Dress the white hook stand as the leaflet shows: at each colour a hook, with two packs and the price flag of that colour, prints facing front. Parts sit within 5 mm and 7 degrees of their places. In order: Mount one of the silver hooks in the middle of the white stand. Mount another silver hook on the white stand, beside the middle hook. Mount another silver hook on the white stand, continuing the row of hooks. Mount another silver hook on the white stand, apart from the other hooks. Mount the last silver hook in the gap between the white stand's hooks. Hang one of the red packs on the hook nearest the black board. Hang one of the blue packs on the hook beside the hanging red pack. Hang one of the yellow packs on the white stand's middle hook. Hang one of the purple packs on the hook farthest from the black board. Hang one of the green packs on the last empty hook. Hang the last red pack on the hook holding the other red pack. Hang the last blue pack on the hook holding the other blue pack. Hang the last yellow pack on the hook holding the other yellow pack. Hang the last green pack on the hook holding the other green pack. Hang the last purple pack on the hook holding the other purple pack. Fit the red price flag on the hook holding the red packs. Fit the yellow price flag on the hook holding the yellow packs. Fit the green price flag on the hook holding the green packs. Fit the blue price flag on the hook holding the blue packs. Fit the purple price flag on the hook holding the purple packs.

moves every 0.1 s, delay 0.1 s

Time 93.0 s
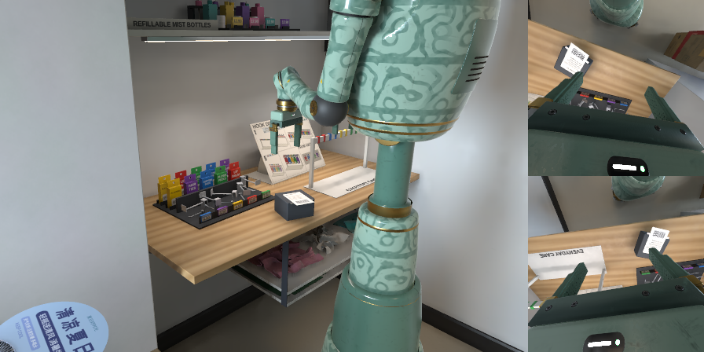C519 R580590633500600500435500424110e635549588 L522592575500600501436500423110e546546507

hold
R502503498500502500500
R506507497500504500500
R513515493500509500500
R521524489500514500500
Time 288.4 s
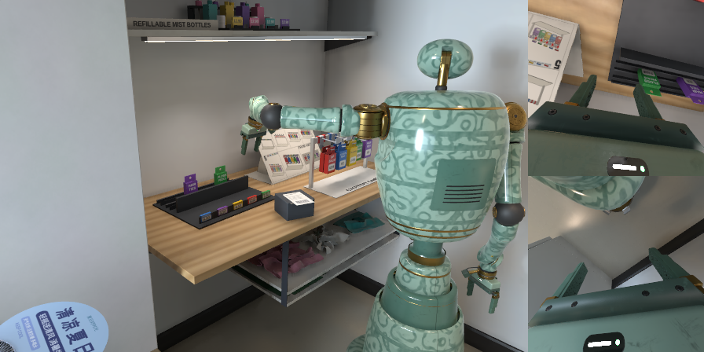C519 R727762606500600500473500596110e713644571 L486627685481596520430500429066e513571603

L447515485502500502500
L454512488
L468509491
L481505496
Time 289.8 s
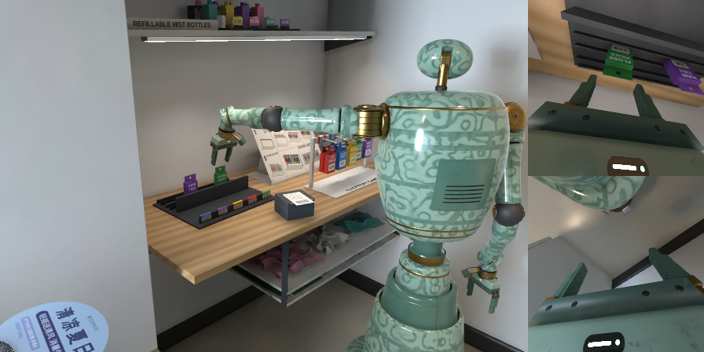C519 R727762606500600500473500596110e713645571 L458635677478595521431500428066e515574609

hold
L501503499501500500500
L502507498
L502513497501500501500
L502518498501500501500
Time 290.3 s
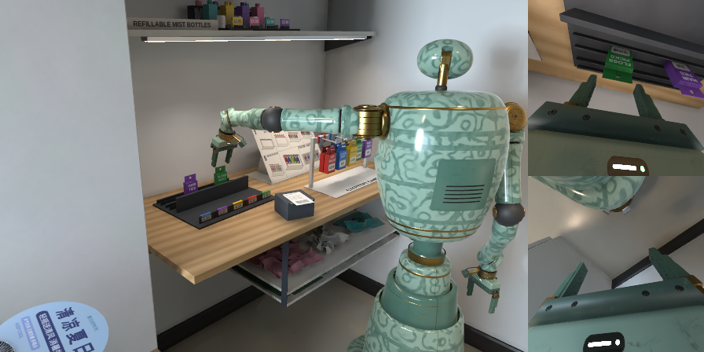C519 R727762606500600500473500596110e713645571 L458638676478595522431500428066e514574608

L501517499
L501513500
L500508500
hold
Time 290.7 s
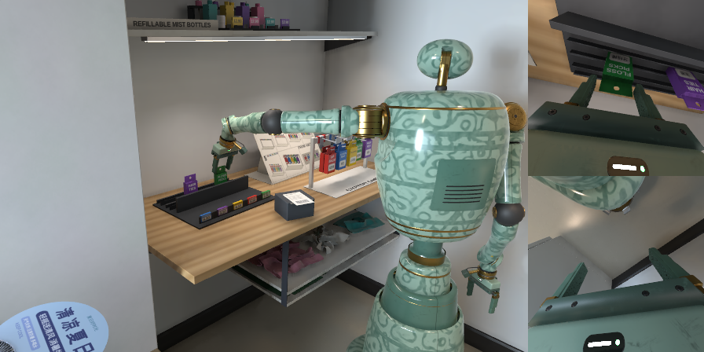C519 R727762606500600500473500596110e713645571 L459644676477595523431500428066e514576607

hold
hold
L500500500500500500481
hold
hold
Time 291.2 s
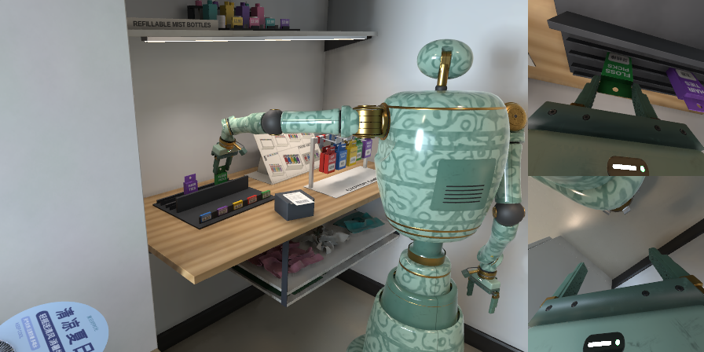C519 R727762606500600500473500596110e713645571 L458645676477595523431501428055e514577608

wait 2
L501499500500500500490
hold
L500500499
hold
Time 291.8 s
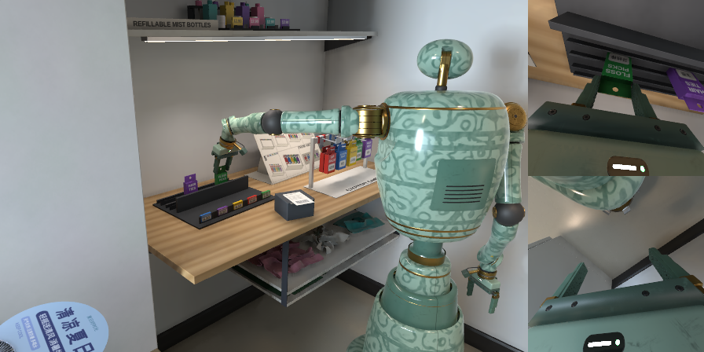C519 R727762606500600500473500596110e713645571 L459645676477595523431500428054e514577608

L500496500
L500490500
L501479500
L503467500
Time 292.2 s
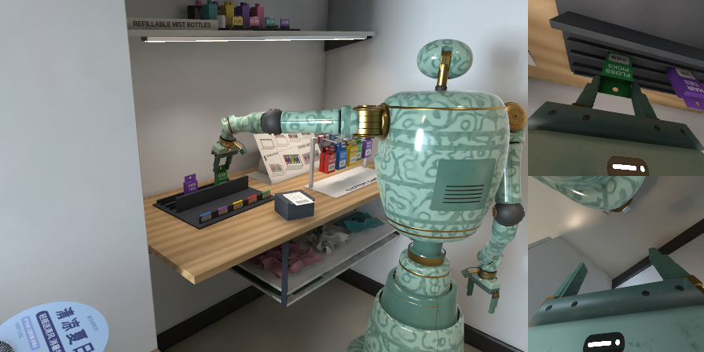C519 R727762606500600500473500596110e713645571 L458643676477595523431500428054e514576607

L511459499
L523457498
L537464497
L551476495500501499500
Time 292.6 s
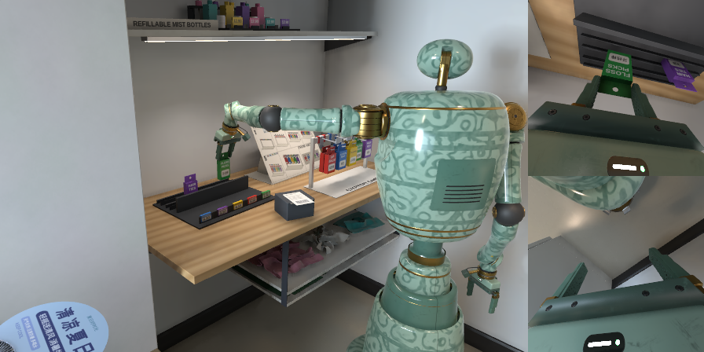C519 R727762606500600500473500596110e713645571 L462629676477595523431500428054e512572600

L560487495
L564495494
L565499494
L565500494
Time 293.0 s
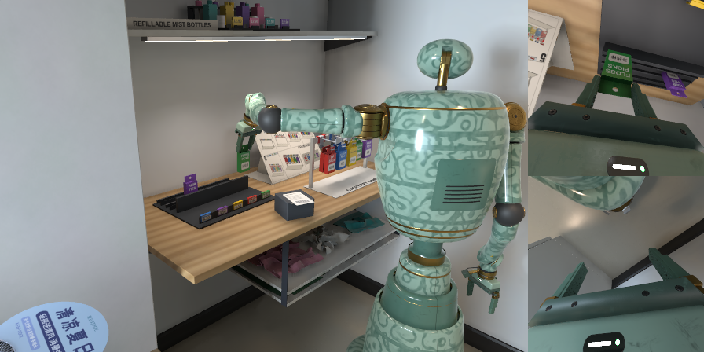C519 R727762606500600500473500596110e713645571 L487620673476594524430500428054e511571589

L566500495499501499500
L566500495
L566500494
L565501494
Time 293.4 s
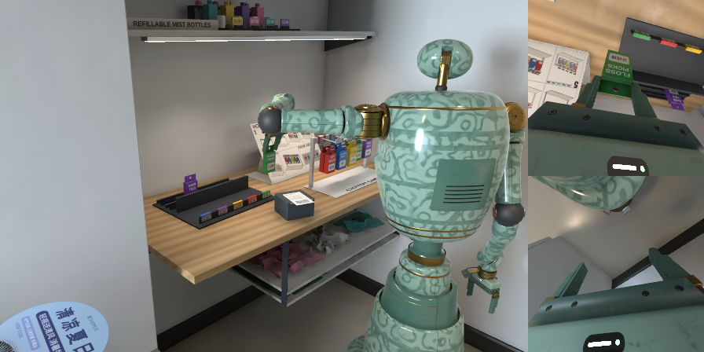C519 R727762606500600500473500596110e713645571 L514620671476594524430500429054e511571587

L565501494499501498500e501497524
L566500494e502494530
L566499494
L566500494
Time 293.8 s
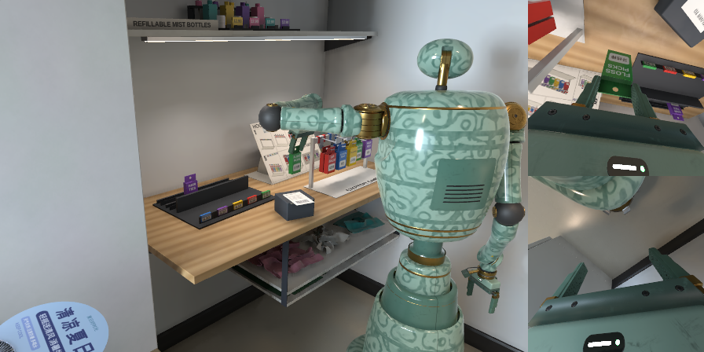C519 R727762606500600500473500596110e713644571 L538620668477595523429501429054e512569596

L565500497
L565500500499501500500
L564500507
L561500515
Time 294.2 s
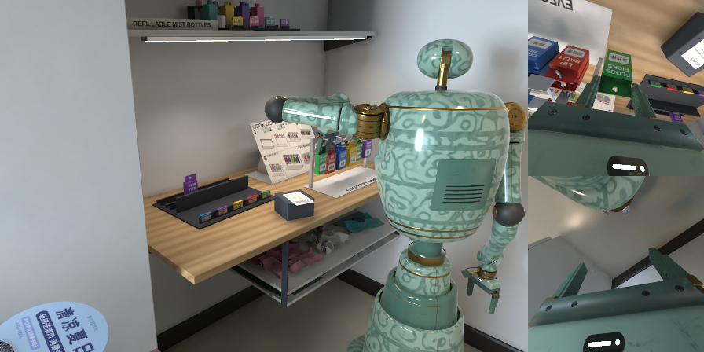C519 R727762606500600500473500596110e713645571 L566619667478595523429501429054e518566618

L558500524
L554500533
L550500540500501499500
L548501544
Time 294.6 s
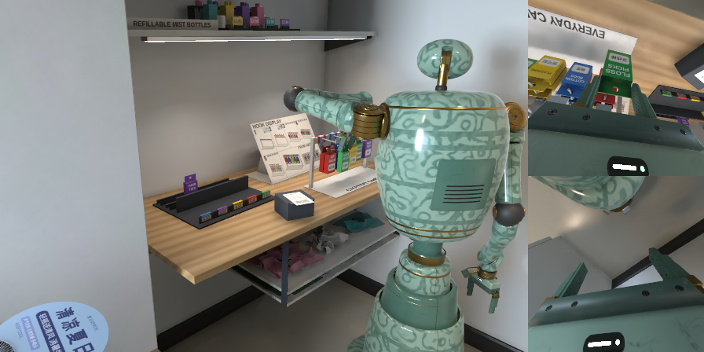C519 R727762606500600500473500596110e713645571 L593619676477595522429499430054e537561643

L546501546
L545500547
L545500548501501499500
L544500548
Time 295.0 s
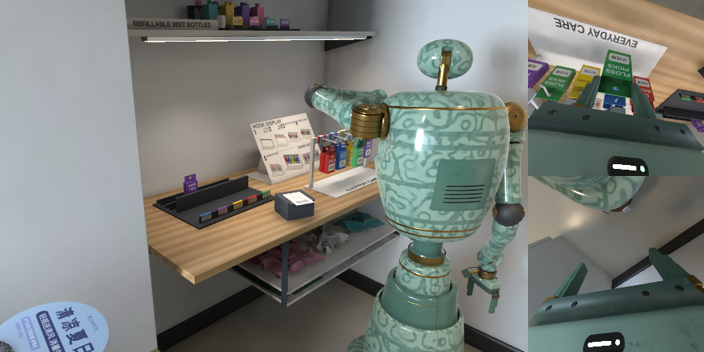C519 R727762606500600500473500596110e713645571 L610619693477595522428499430054e558561657

L540501546501501499500
L533500542
L524500533501501499500
L515500523
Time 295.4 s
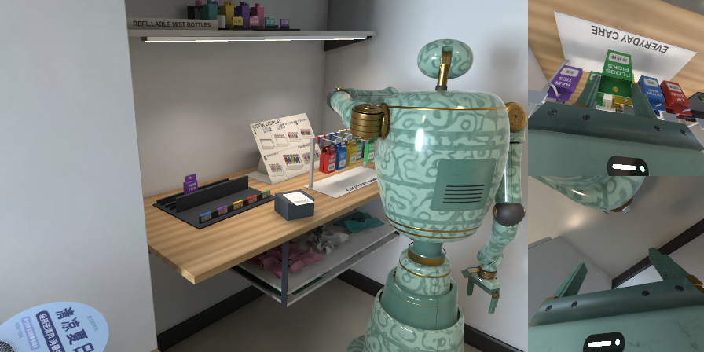C519 R727762606500600500473500596110e713645571 L628619713478595522428499431054e581565664

L508501513
L504501506
L501500503
hold
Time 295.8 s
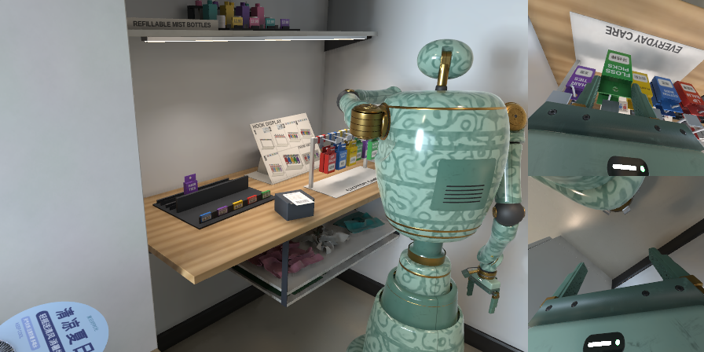C519 R727762606500600500473500596110e713645571 L634619722479595523428500431054e589567664

hold
hold
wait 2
L499502502
L496504505
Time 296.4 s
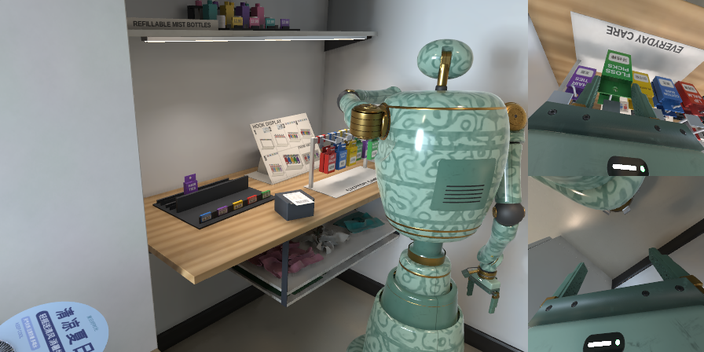C519 R727762606500600500473500596110e713645571 L634619722479595523428500431054e589567664

L492508508
L489511511501501500500
L488510512
L488507512
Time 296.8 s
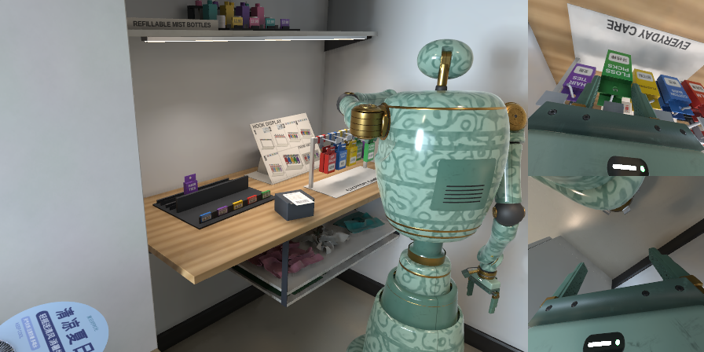C519 R727762606500600500473500596110e713645571 L630623726479595523427500432054e589569664

L488506512
L489506511
L491504509
L493502507
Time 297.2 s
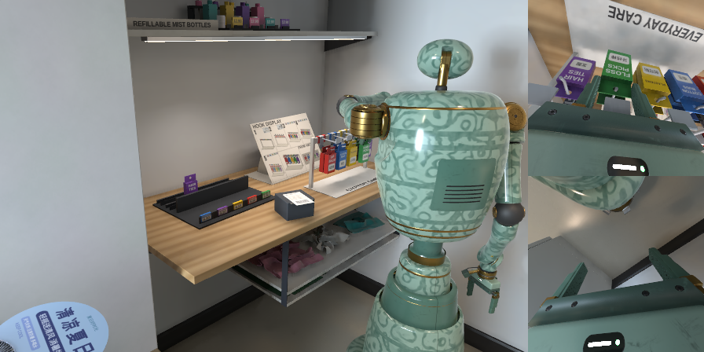C519 R727762606500600500473500596110e713645571 L625626731479595523427501432054e589572664

hold
L499500501
hold
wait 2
L500500500500500500512
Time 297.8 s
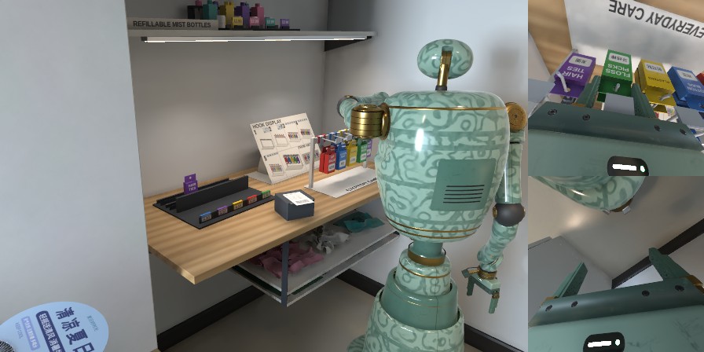C519 R727762606500600500473500596110e713645571 L624626733479595523427501432054e589573664

hold
hold
hold
L500495499
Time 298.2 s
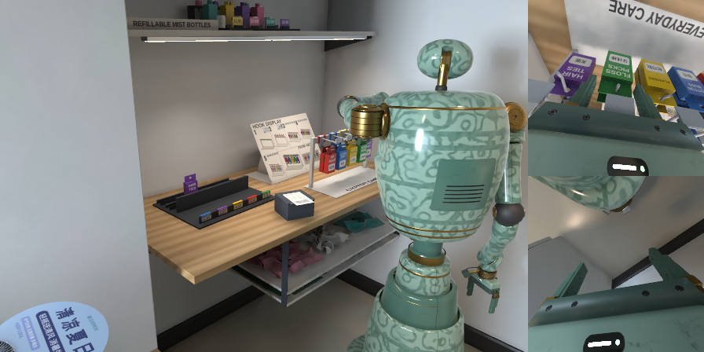C519 R727762606500600500473500596110e713645571 L624627733479595523427501432066e589573664

L500489500
L499478500
L500465499
L495456497
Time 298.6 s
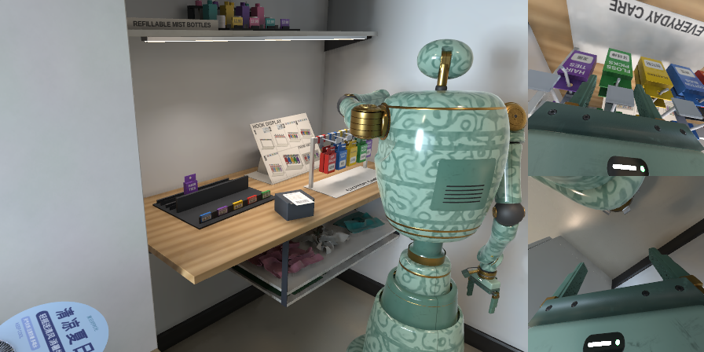C519 R727762606500600500473500596110e713645571 L624622733479595523427501432066e589570664

L488453493499499500500
L475458487498499499500
L463469480
L454482476
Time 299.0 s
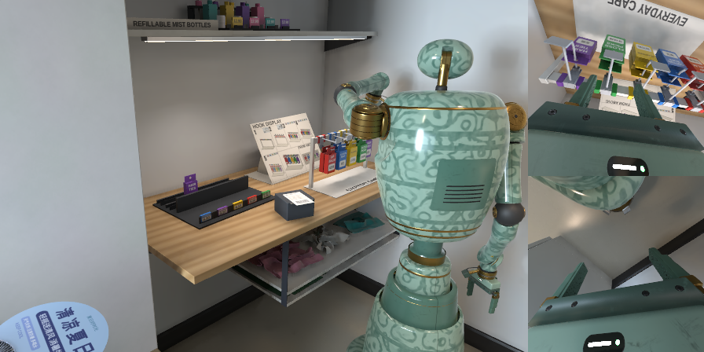C519 R727762606500600500473500596110e713645571 L619603730479595523427501431066e583560663

L451493473
L451500472498499499500
L450502473
L449502473498499499500
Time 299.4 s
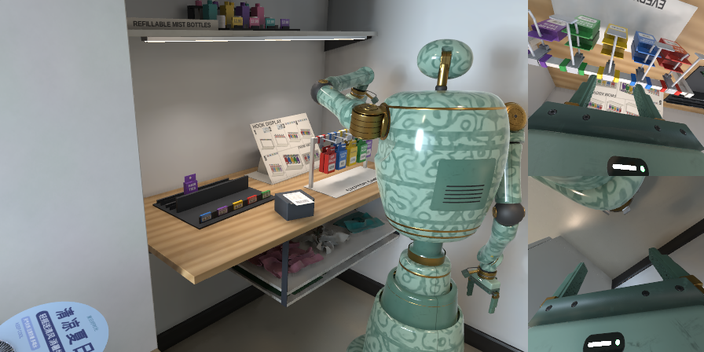C519 R727762606500600500473500596110e713645571 L599599719480595523427501431066e559557657

L450503472e455507472
L450503472498499499500
L450503472
L450502472498499499500
